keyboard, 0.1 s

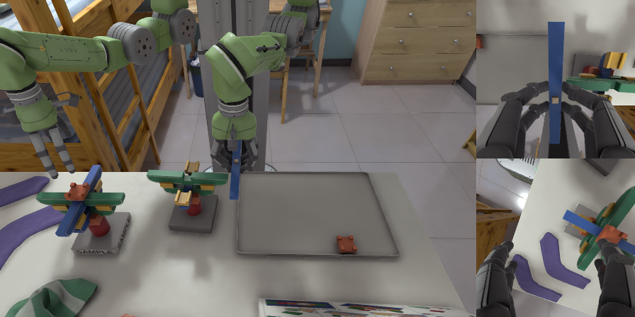R -445 462 526, 0 100 0, 44 0 -90, 126, tips 18 -74 147, 18 74 147, -18 74 147, -18 -74 147. L -17 478 491, 0 100 0, -100 0 5, 13, tips 18 14 146, 18 -15 146, -18 -15 146, -18 14 145. Base. Camera 688, -2 69 73, 100 3 0

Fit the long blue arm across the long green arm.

L> a21 r3 w4 e1 x13
